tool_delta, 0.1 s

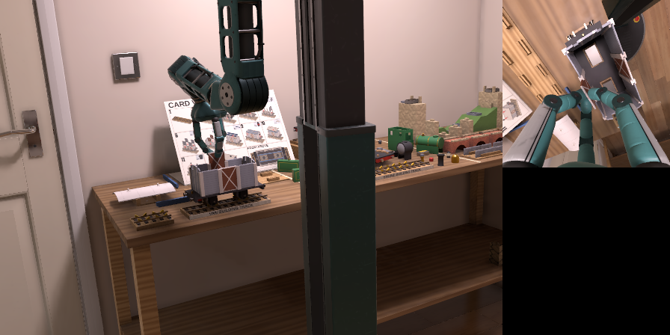R -119 284 1385, 9 100 -1, -56 4 -83, 3, tips 0 -8 153, 10 6 153, -8 4 153. Base. Camera 436, -2 24 97, 100 7 0

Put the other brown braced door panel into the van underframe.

R499501518500500500497t500504498i493496497m504500498 B500500500
